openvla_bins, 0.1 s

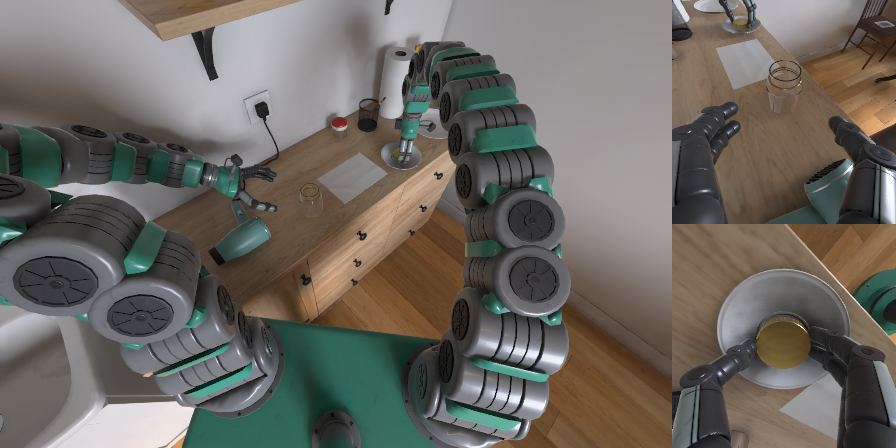R 242 -261 946, 0 55 84, -12 83 -54, 54, tips 0 -38 145, 12 33 146, -12 33 146. L -185 -93 737, 82 18 55, 18 82 -54, 100, tips 0 59 146, 12 -58 147, -12 -58 146. Camera 1479, 0 -55 -84

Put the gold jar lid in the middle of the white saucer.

128 129 129 128 128 128 79 128 128 128 128 128 128 128 128 128 128 128 128 128 128 128 202 128 128 128 128 128 128 128 128 128
